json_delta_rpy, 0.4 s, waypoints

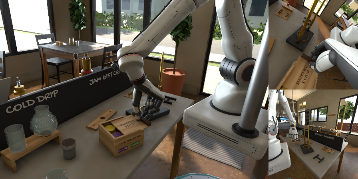R 307 315 879, 3 14 -99, -10 -98 -15, 13, tips 22 50 176, 33 85 177, 9 84 177, -14 61 80, -31 59 73. Base. Camera -212 884 1322, 66 -65 -38, -69 -72 4

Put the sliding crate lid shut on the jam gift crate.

{"arm": {"position": {"x": 5.3, "y": 38.1, "z": -0.2}, "rotation": {"roll": 0.4, "pitch": 0.0, "yaw": 0.1}, "grip": 0.00, "thumb": {"thumb_x": 0.5, "thumb_y": 14.9, "thumb_z": -4.9}, "index": {"index_x": -1.2, "index_y": -7.4, "index_z": -2.5}, "middle": {"middle_x": -0.7, "middle_y": -7.1, "middle_z": -2.9}, "ring": {"ring_x": -0.2, "ring_y": 0.4, "ring_z": -0.4}, "little": {"little_x": 0.8, "little_y": -0.3, "little_z": 0.6}}}
